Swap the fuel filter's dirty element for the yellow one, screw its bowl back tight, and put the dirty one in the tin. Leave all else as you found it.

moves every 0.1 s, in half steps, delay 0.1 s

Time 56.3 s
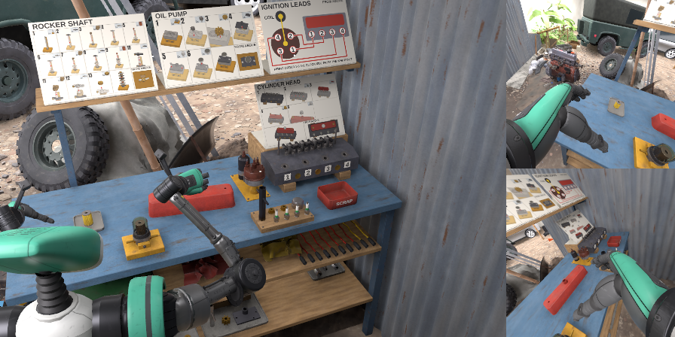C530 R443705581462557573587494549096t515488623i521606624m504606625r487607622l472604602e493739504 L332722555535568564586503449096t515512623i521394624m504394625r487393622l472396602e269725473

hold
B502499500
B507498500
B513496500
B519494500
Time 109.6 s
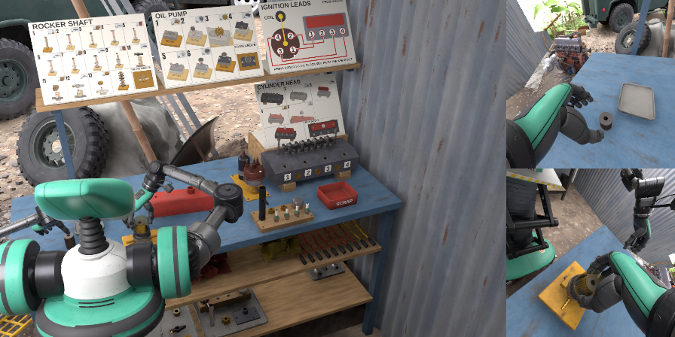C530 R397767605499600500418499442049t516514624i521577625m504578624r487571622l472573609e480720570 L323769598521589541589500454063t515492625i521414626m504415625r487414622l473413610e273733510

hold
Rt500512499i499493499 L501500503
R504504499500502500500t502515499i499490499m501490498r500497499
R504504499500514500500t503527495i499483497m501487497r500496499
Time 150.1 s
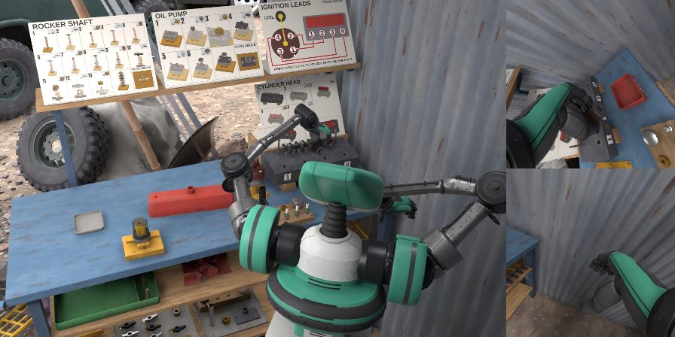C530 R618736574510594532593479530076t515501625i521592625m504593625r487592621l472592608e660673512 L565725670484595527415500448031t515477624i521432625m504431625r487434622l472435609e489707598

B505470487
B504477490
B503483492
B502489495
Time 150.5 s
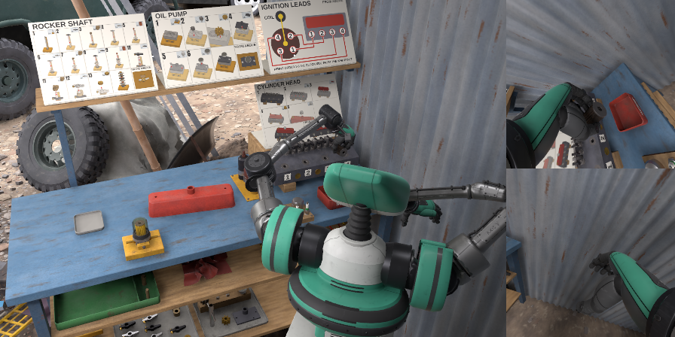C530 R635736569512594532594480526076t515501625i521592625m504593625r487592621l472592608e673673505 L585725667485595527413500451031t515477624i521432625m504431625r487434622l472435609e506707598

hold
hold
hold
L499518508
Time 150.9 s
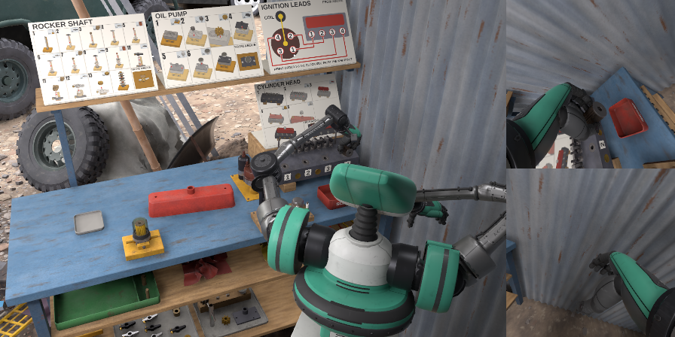C530 R638735568512594532594479525076t515501625i521592625m504593625r487592621l472592608e676673504 L589725666485595528412500452031t515477624i521432625m504431625r487434622l472435609e510707598

L505542517
L507566528500502500500
L504580536
L503588539
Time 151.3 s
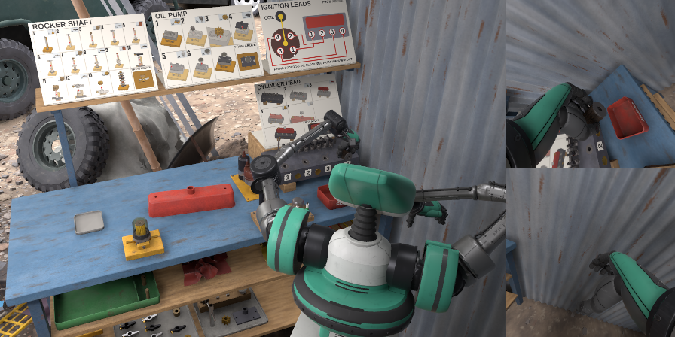C530 R637735568512594532594479525076t515501625i521592625m504593625r487592621l472592608e676673504 L590733670485595528412500452031t514477624i521432625m504431625r487434622l472435609e510711599

L503590539500502500500
L503592533e513534505
L503594527e506532500
L503590516
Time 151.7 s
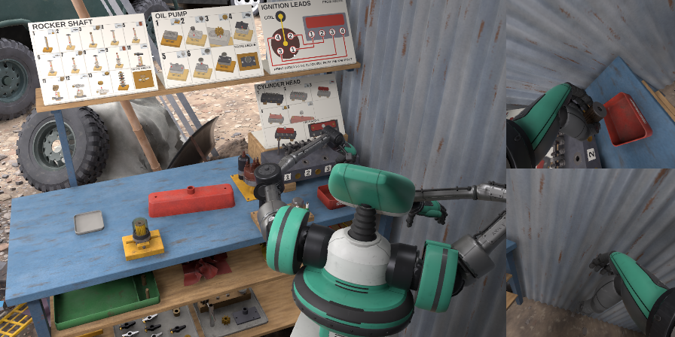C530 R637735568512594532594479525076t515501625i521592625m504593625r487592621l472592608e676673504 L590753678485595527412500453031t514477624i521432625m504431625r487434622l472435609e513719601

L502584507
L499568504
L499548502
L500522500
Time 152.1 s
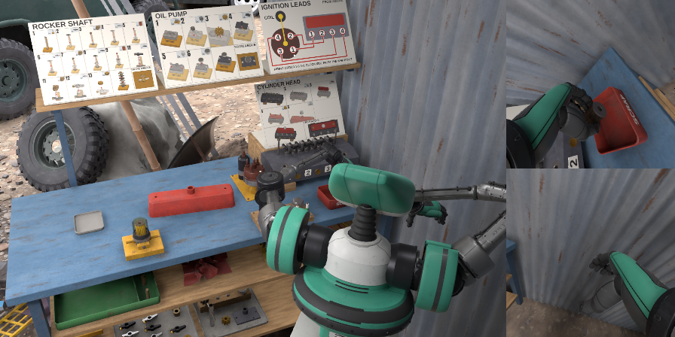C530 R637735568512594532594479525076t515501625i521592625m504593625r487592621l472592608e676673504 L590771681485595527412500453031t514477624i521432625m504431625r487434622l472435609e514726601

L501506498
hold
Lt500486497r501504499
hold
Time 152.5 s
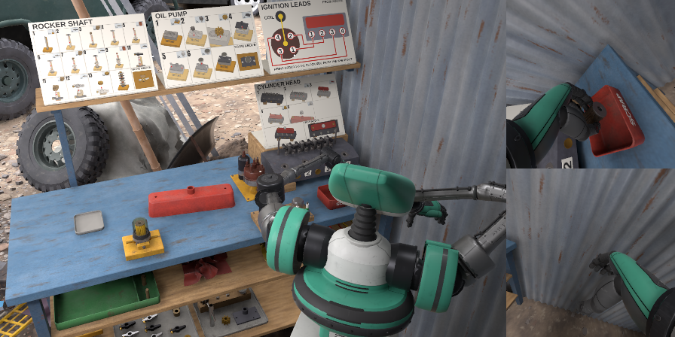C530 R637735568512594532594479525076t515501625i521592625m504593625r487592621l472592608e676673504 L591774681486595528411500453031t514477624i521432625m504431625r487434622l472435609e514728601

hold
L498514499
L496532501
L494546500
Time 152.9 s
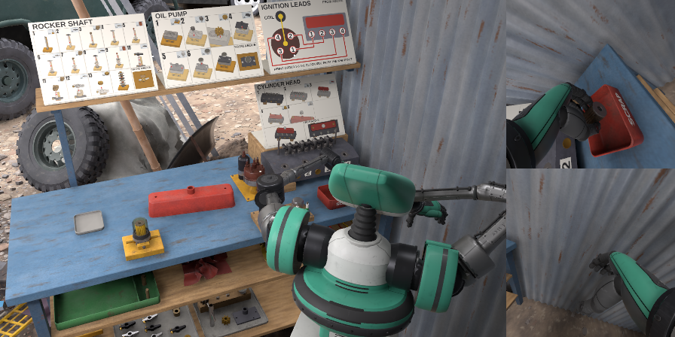C530 R637735568512594532594479525076t515501625i521592625m504593625r487592621l472592608e676673504 L590777681486595528411500453031t515477624i521432625m504431625r488435622l472435609e514728601

L496548501
L496542499
L498532499
L498526499
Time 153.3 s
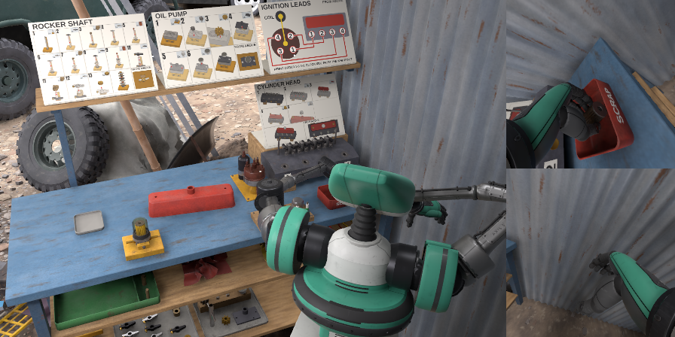C530 R637735568512594532594479525076t515501625i521592625m504593625r487592621l472592608e676673504 L589785681486595527411500453031t515477624i521432625m504431625r488435622l472435609e514733600

L500520500e503502499
L500512500
hold
hold
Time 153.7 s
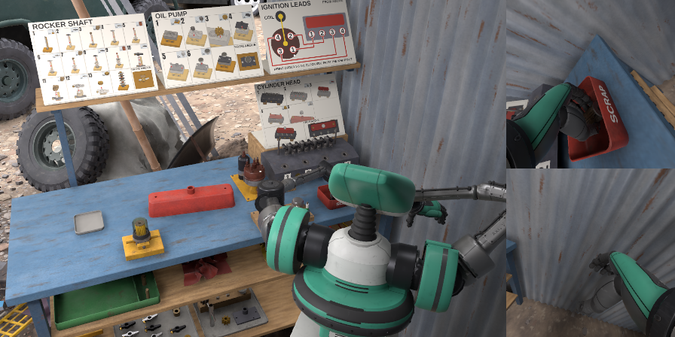C530 R637735568512594532594479525076t515501625i521592625m504593625r487592621l472592608e676673504 L589790681486595528412500453030t515477624i521432625m504431625r488435622l472435609e515734600

hold
Lt500493499i500504500m500502500r500502499
Lt500499500i500501500m500501500r500501500
Lt500501500i500499500m500499500r500499500l500499500
Lt500501500i500498500m500498500r500498500l500498500
Lt500502500i500497500m500497500r500497500l500497500
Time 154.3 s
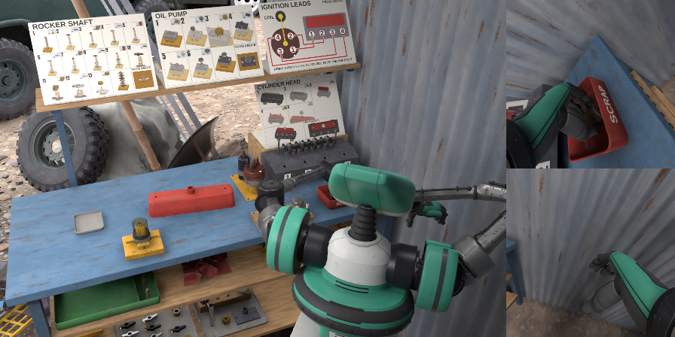C530 R637735568512594532594479525076t515501625i521592625m504593625r487592621l472592608e676673504 L589790681486595528411500453033t515479625i521431625m504431625r488434622l472434609e515734600

Lt500502500i500497500m500497500r500496500l500496500
Lt500508500i500492500m500491500r500489500l500488500
Lt500506500i500492500r500489500l500486500
Lr500491500
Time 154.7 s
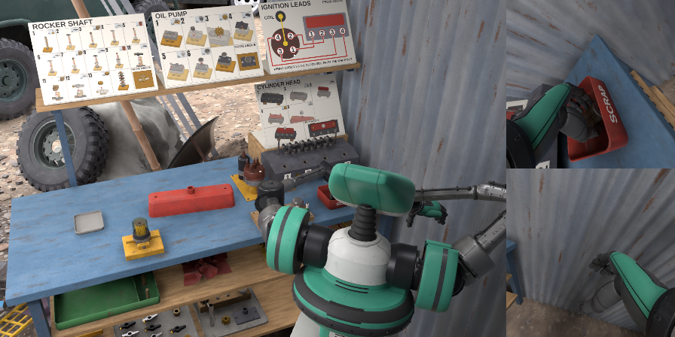C530 R637735568512594532594479525076t515501625i521592625m504593625r487592621l472592608e676673504 L589790681485595528412500453040t515482625i521427626m504426625r487429622l472429609e515734600

hold
hold
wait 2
L500500500500498500500
hold
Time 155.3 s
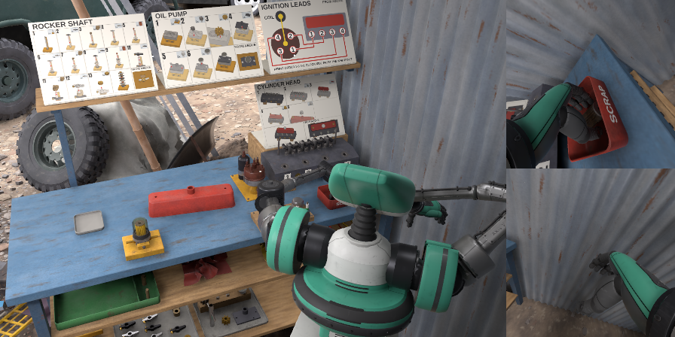C530 R637735568512594532594479525076t515501625i521592625m504593625r487592621l472592608e676673504 L589790681486595528412500453051t515486624i521421626m504420626r487420622l472418609e515734600

L500498500500502500500
L500486500
L500468500
L501446498
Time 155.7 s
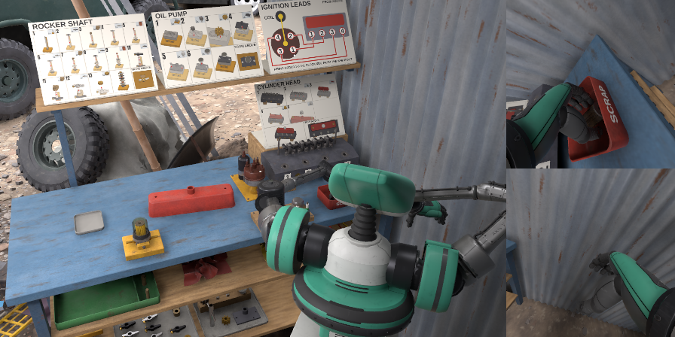C530 R637735568512594532594479525076t515501625i521592625m504593625r487592621l472592608e676673504 L589789681486595527411500454051t515486624i521421626m504420626r487420622l472418609e515734600

L499432497
L495424496
L489420490
L478418477e465462498
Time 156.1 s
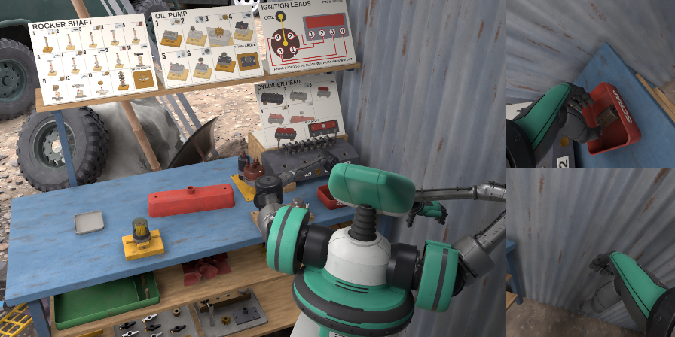C530 R637735568512594532594479525076t515501625i521592625m504593625r487592621l472592608e676673504 L589776681486595528411500454051t515486624i521421626m504420626r487420622l472418609e513729600

L466420464
L458424457
L457426455
L461438461
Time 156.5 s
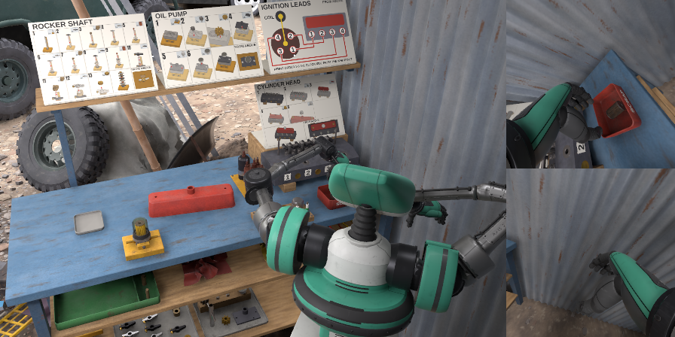C530 R637735568512594532594479525076t515501625i521592625m504593625r487592621l472592608e676673504 L582758674486595528411500454051t515486624i521421626m504420626r487420622l472418609e502722599

L472452471499500502500
L485472482
L494488494
hold
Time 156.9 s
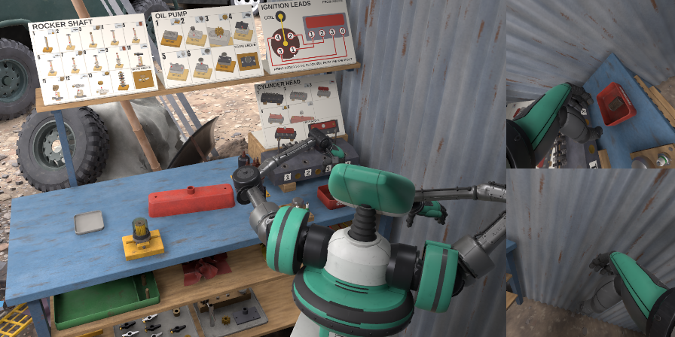C530 R637735568512594532594479525076t515501625i521592625m504593625r487592621l472592608e676673504 L576748667486595528411500454051t515486624i521421626m504420626r487420622l472418609e495719596

L500500500
hold
hold
hold
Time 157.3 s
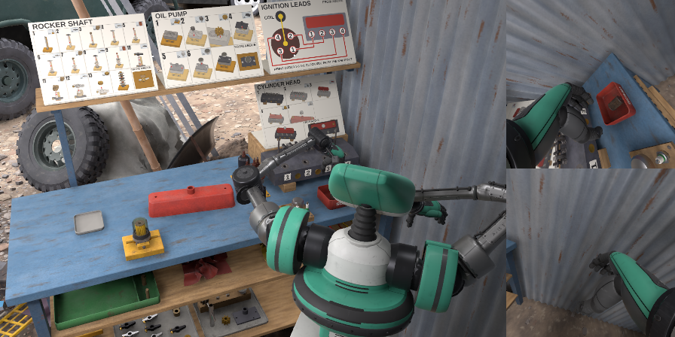C530 R637735568512594532594479525076t515501625i521592625m504593625r487592621l472592608e676673504 L576748667485595528411500454051t515486624i521421626m504420626r487420622l472418609e495718596

hold
hold
hold
hold
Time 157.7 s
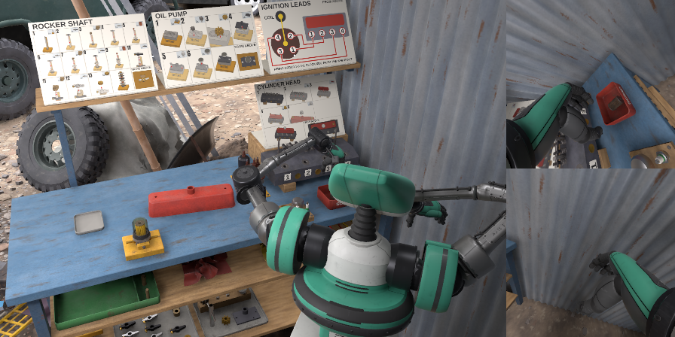C530 R637735568512594532594479525076t515501625i521592625m504593625r487592621l472592608e676673504 L576748667485595528411500454051t515486624i521421626m504420626r487420622l472418609e495718596

hold
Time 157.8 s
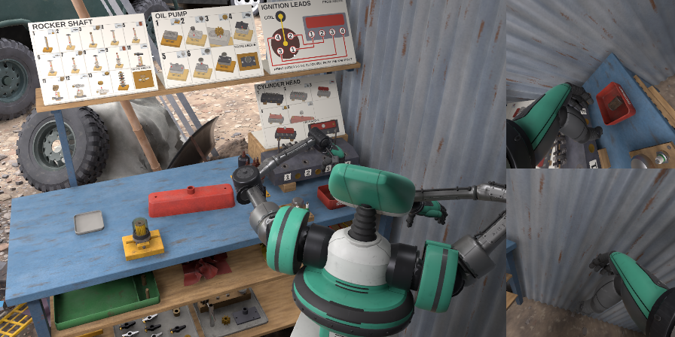C530 R637735568512594532594479525076t515501625i521592625m504593625r487592621l472592608e676673504 L576748667485595528411500454051t515486624i521421626m504420626r487420622l472418609e495718596

hold
hold
hold
hold
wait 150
done
